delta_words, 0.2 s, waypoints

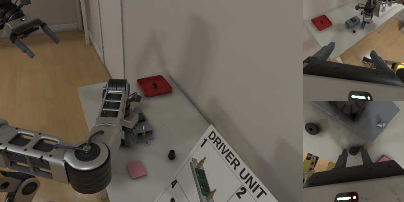R -88 633 629, 0 100 0, 91 0 -40, 39. L -373 401 858, 70 63 -33, -46 5 -88, 110. Camera 1450, 1 59 81, 100 -2 0

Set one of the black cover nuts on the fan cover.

R down 1 tipaway 0 close 39
